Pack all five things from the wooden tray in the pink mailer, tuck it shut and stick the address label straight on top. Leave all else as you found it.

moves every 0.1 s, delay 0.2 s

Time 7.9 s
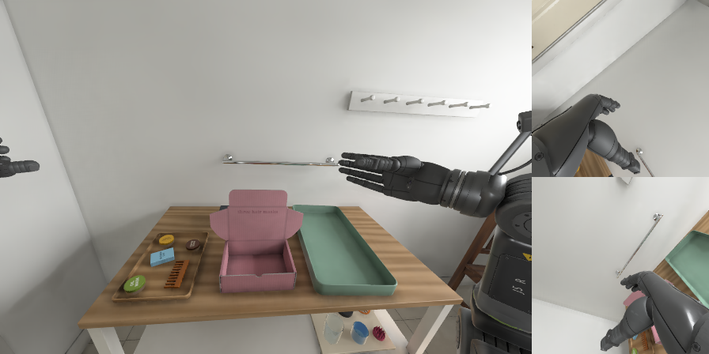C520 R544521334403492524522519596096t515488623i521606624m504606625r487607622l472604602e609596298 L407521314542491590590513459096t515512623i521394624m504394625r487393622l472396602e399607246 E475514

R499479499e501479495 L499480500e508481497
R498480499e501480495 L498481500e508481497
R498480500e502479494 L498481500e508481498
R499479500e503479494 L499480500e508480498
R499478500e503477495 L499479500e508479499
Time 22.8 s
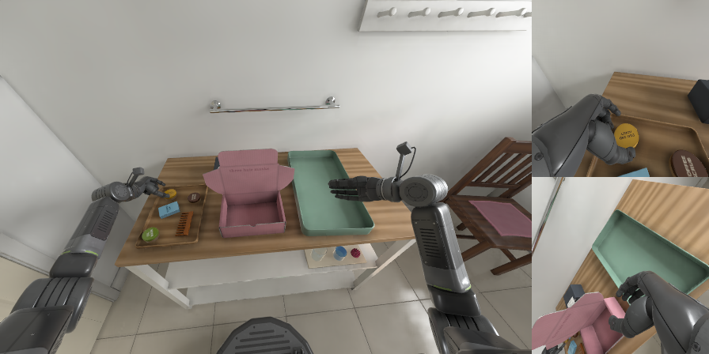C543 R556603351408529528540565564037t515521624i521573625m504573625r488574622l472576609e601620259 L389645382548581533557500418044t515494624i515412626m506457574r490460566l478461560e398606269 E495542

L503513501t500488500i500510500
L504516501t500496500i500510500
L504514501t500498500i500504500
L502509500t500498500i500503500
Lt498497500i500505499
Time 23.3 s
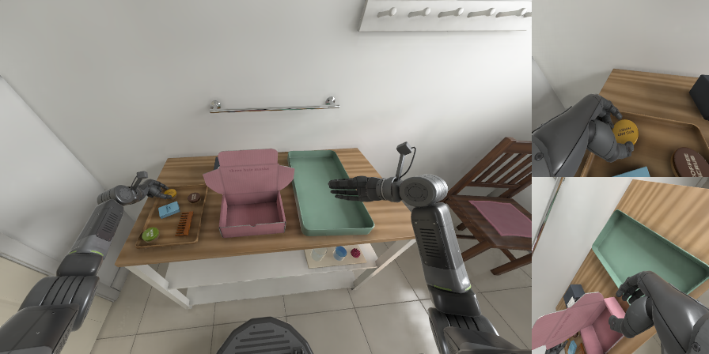C543 R556603352408529528540565564037t515521624i521573625m504573625r488574622l472576609e601620259 L390650383549581534557500418030t517485624i515423626m506457574r490460566l478461560e400607270 E495542

Lt500491499i501510498m500500497r500500498l501500498
Lt500490499i501511498r500500497
Lt500488499i501511499m500500497l501500497
Lt500487499i501512499m500500497r500500497
L500492500t500486498i501513498m500500497r500500497l500500498
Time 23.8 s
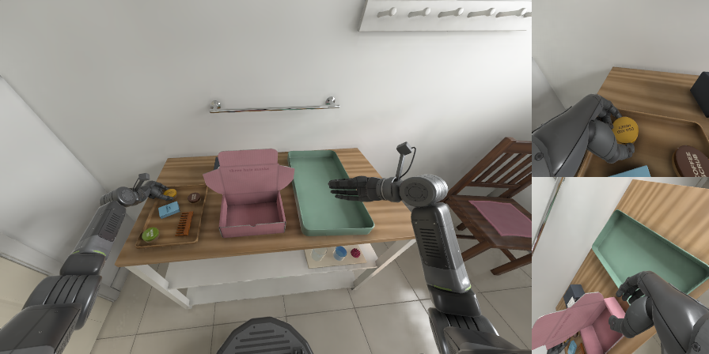C543 R556603351408529528540565564037t515521624i521573625m504573625r488574622l472576609e601620259 L390652383549581533557500418032t516487624i515423625m506457572r490460564l479461558e401607271 E495542

L502484498t500485498i501515498m500500497r500500497l500500498
L512475492500502500500t501484498i501516497m500500497r500500497l500500498
L524471483500503500500t502483498i502517497m500500497r500500497l500499498
L536475475500505500500t502481497i503518496m500500497l501499498
L544482470500506500500
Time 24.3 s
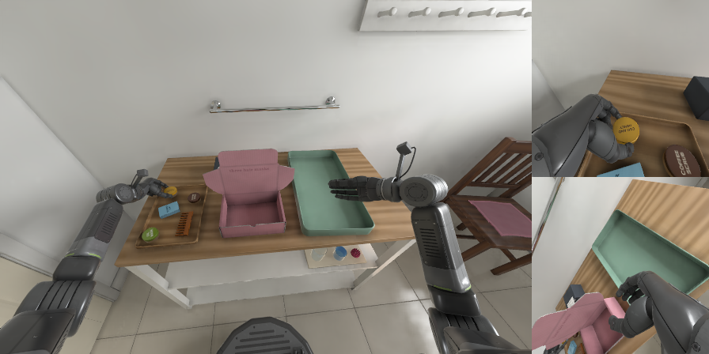C543 R556603351408529528540565564037t515521624i521573625m504573625r488574622l472576609e601620259 L392646381549581533556500417031t515486624i514424625m506456568r490460560l479461555e399607268 E495542

L548486469500506499500t501482497i502517497m500499498r500499498l500499498
L548486469500506499500
L548486469500506500500t501481497i501518497m500499498
L548487469500507500500r499499499l500499499
L549487471500507499500
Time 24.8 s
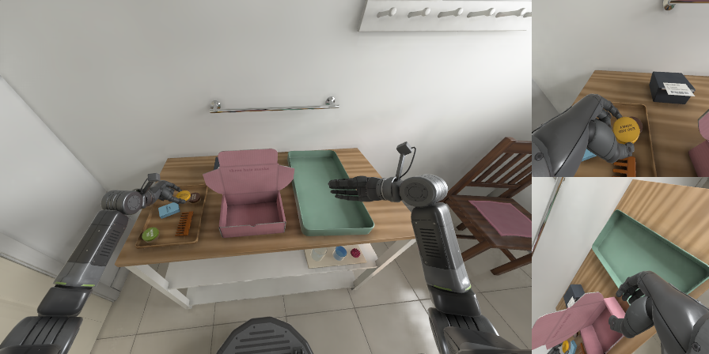C543 R556603352408529528540565565037t515521624i521573625m504573625r488574622l472576609e601620259 L417636365552581528547500412031t516486624i515424625m506455564r491459557l479459552e396614254 E495542

L551488474500506499500t501484498i502516497r499498499
L553490480500506499500t501485498i502515497
L555493487500506500500t501486498i502514498
L557495495499505500500i502513498
L559497500499505500500t501487498
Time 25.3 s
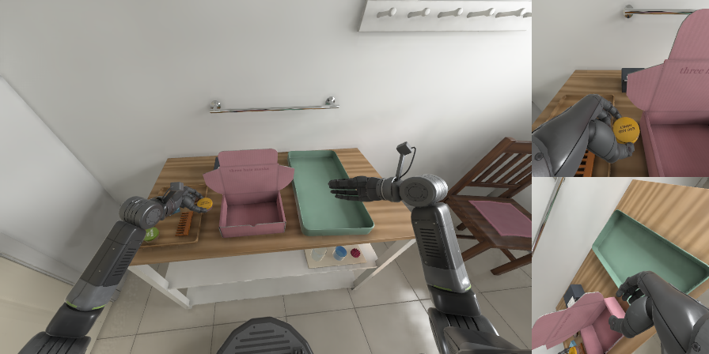C543 R556602352408529528540565565037t515521624i521573625m504573625r488574622l472576609e601620259 L445630352555581522537500407031t516486624i514424625m506455563r490457556l478458551e401619248 E495542

L558498504500505499500
L557499506500505499500
L557499507500504500500t501485498i502514498
L557499507500504500500e535502522
L554498506500504500500e526496523
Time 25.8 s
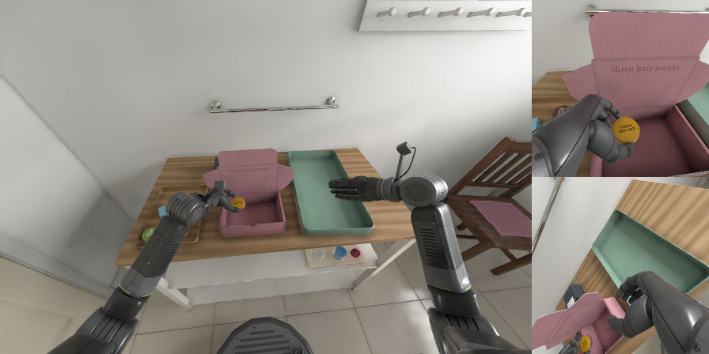C543 R556603352408529528540565564037t515521624i521573625m504573625r488574622l472576609e601620259 L473630352557581517530500405032t516486624i515424626m506455563r490457556l478458551e417625258 E495542

L549498505501503500500e514489526
L536499504501502500500i501515497e504487523
L521500502e499490517
L509499500500501499500e498494509
hold
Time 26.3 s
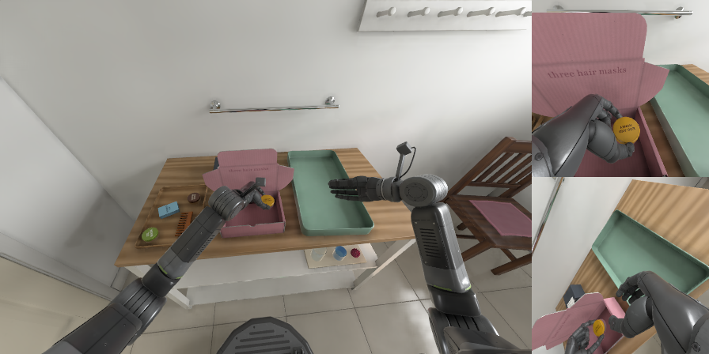C543 R556603351408529528540565564037t515521624i521573625m504573625r488574622l472576609e600620259 L501629356557581514524500403031t516486624i515424625m506455563r490457556l478458551e428622271 E495542

hold
hold
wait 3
L498499500
hold
hold
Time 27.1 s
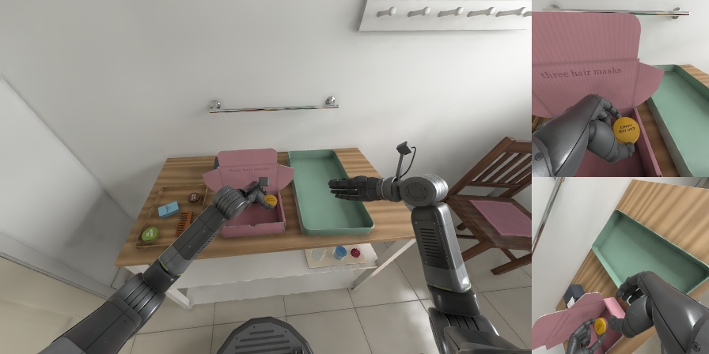C543 R556602351408529528540565564037t515521624i521573625m504573625r488574622l472576609e601620259 L502629356557581514523500403031t516486624i514424625m506455563r490457556l478458551e428620273 E495542

hold
L499508499
L499518499
L499532499
L500539500500499500500
L500536499
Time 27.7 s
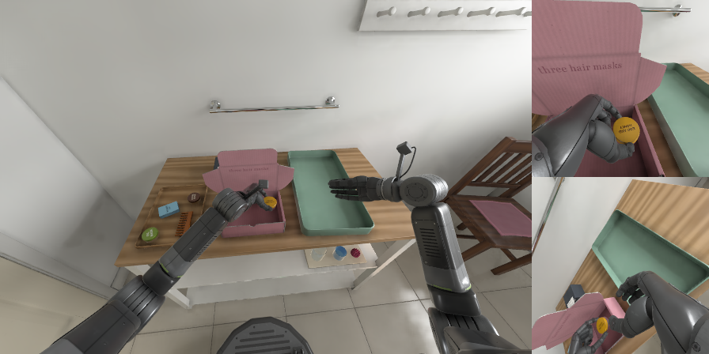C543 R556602351408529528540565564037t515521624i521573625m504573625r488574622l472576609e601620259 L502633356557581514523500403031t516486624i514424625m506455563r490457556l478458551e427621271 E495542

L500527499
L499519499
L499514499
L499506500e498499500
hold
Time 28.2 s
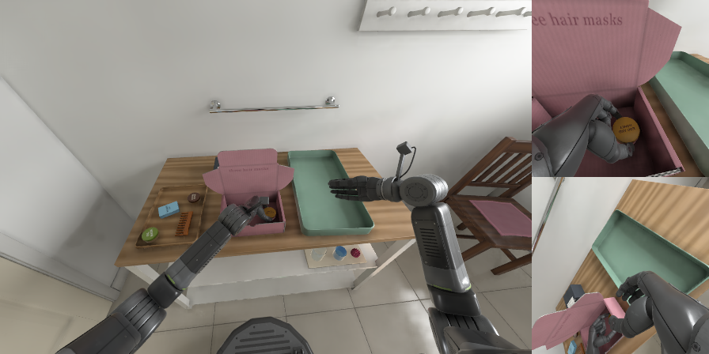C543 R556602351408529528540565564037t515521624i521573625m504573625r488574622l472576609e601620259 L502650356557581514524500403031t516486624i514424625m506455563r490457556l478458551e429625266 E495542

hold
hold
Lt500492499i501507499
Lt499500500i500501500
Lt500501500i500499500
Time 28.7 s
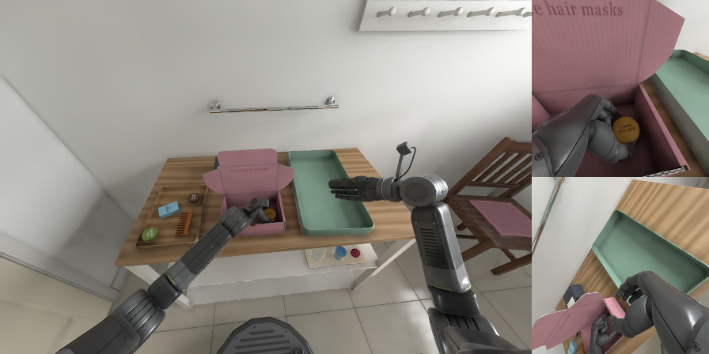C543 R556603352408529528540565565037t515521624i521573625m504573625r488574622l472576609e601620259 L502652356557581514524500403031t516486624i514424625m506455563r490457556l478458551e429625266 E495542

Lt500502500i500499500
Lt501502500i500498500
Lt500502500i500497500
Lt500507500i500491500m500501504r500501504l501502502
Lt499511500i500487500m500501506l500501503
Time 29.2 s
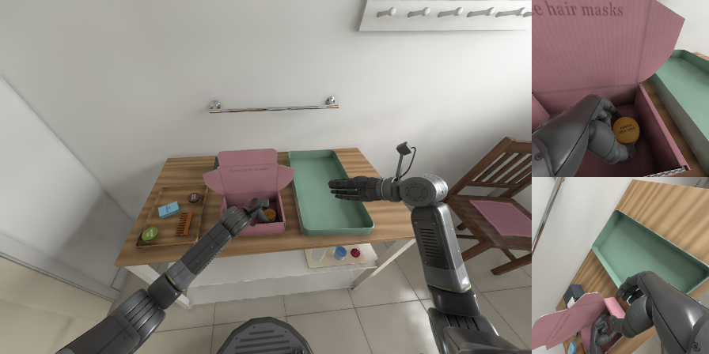C543 R556603351408529528540565564037t515521624i521573625m504573625r488574622l472576609e601620259 L502652356557581514524500403036t516489624i514422625m506455563r490457556l478458551e429625266 E495542

Lt499508500m500500507r500502507l501502506
Li501494500m500500506l500500504
Lm500500505r500499503l500501502
Lm500501504r500500502l500500502
Lm500500502r500500502
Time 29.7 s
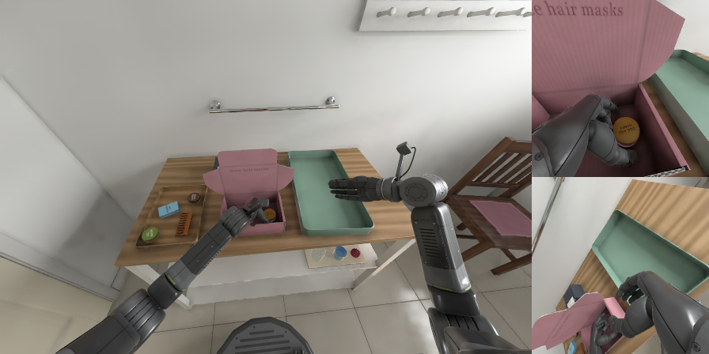C543 R556603352408529528540565564037t515521624i521573625m504573625r488574622l472576609e601620259 L502652356557581514524500403052t515499624i514408625m506456570r490459563l479460556e429625266 E495542

Lm500500501
Ll501500501
Lr500501501
L499496500
L499488500l500501501
L499475500
L497459499
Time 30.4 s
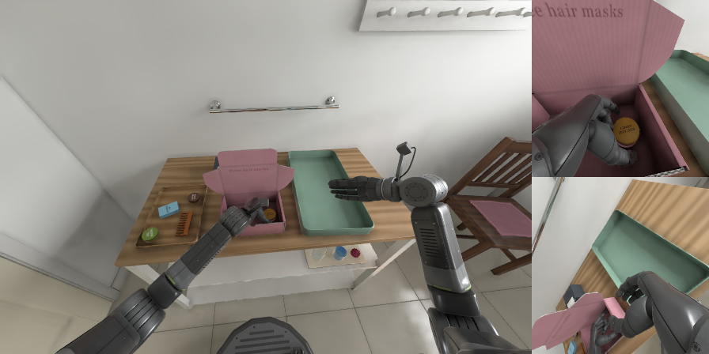C543 R556603352408529528540565564037t515521624i521573625m504573625r488574622l472576609e601620259 L502651356557581514524500403052t515499624i515408626m506456574r490460566l479460559e429625266 E495542

L485456497
L466464496
L450479494e459490493
L441490493e452489485
L439497493
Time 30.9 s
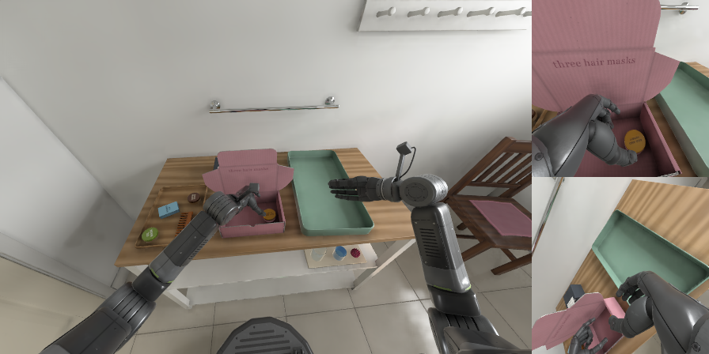C543 R556603351408529528540565565037t515521624i521573625m504573625r488574622l472576609e600620259 L495634355557581514524500403052t515499624i515408626m506456574r490460566l478461559e423621268 E495542

L439500492
L439500493
L440500495
L440501502
L440503511
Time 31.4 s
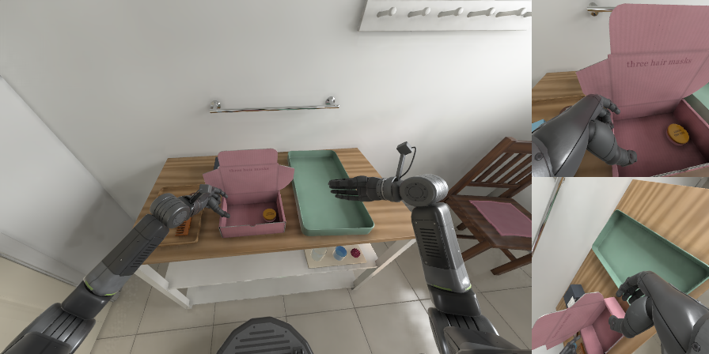C543 R556602352408529528540565565037t515521624i521573625m504573625r488574622l472576609e601620259 L461632351557581514524500403052t515499624i515408626m506456574r490460566l478461559e399615257 E495542

L445505521
L449507531
L454508538
L457509542
L464511539
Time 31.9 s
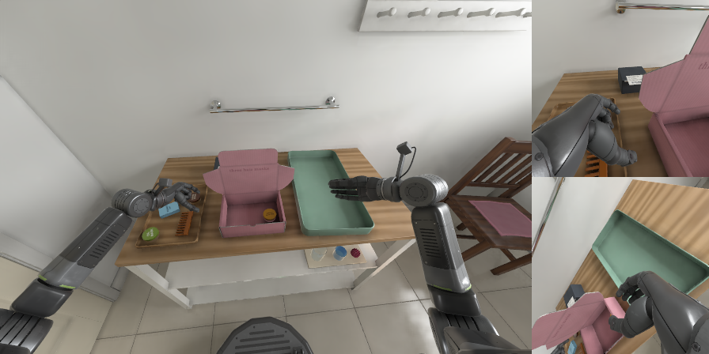C543 R556602352408529528540565565037t515521624i521573625m504573625r488574622l472576609e601620259 L431634361558581514524500403052t515499624i515408626m506456574r490460566l478461560e387605254 E495542

L471514533
L483516523
L496517511
L503513503
L503506499
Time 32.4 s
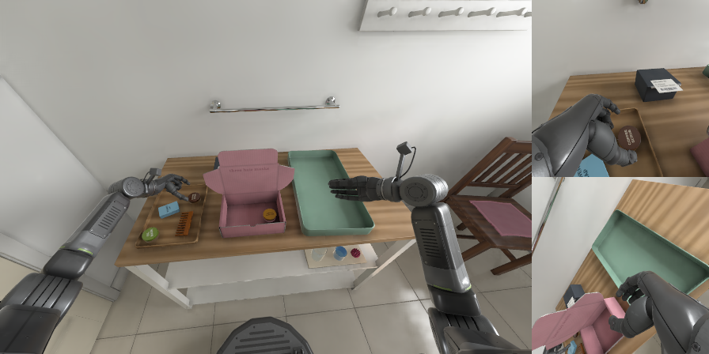C543 R556602351408529528540565564037t515521624i521573625m504573625r488574622l472576609e601620259 L416641377558580514524500403052t515499624i515408626m506456574r490460566l478461560e393602268 E495542

hold
hold
hold
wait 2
L501499499
hold
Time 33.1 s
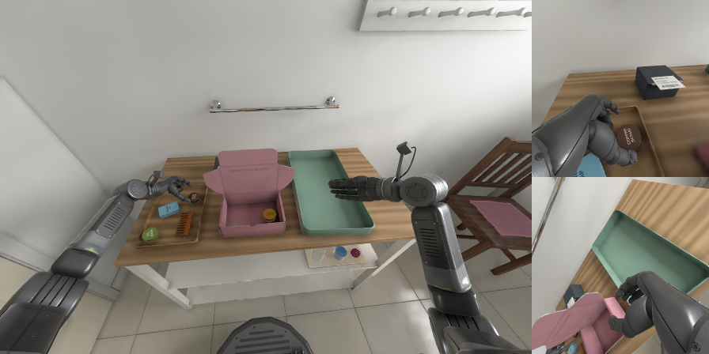C543 R556602351408529528540565564037t515521624i521573625m504573625r488574622l472576609e601620259 L417644378557581514524500403052t515499624i515408626m506456574r490460566l478461560e395603269 E495542

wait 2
L503506500t500494500i500505500
L506514500t500489500i500510500
L507518499t500488500i500511500
L506517499t500489500i500511500
L504510499t500498500i500502500
